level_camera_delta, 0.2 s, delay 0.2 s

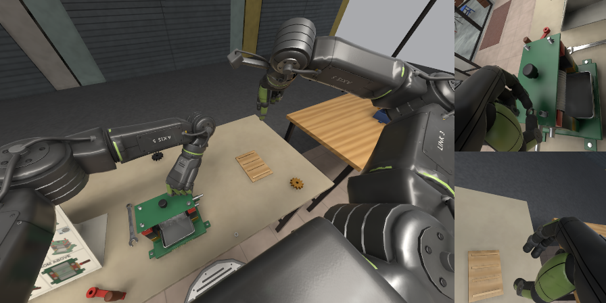R 110 267 422, -1 100 1, 12 0 99, 38, tips 15 21 124, 23 74 125, 6 73 125, -10 40 66, -21 39 59. L -140 445 247, 0 100 0, 53 0 85, 2, tips 18 -34 106, 19 -58 108, 7 -44 64, -10 -42 57, -22 -41 52. Base. Head -28 47. Camera 1422, 0 73 68, 100 0 0

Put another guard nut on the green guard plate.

R500500500500500500499t500500500i500500500m500501500r500500500l500500500 L496509504500500500498t500497498i500504498m500500500r500500500l500500500 B500500500
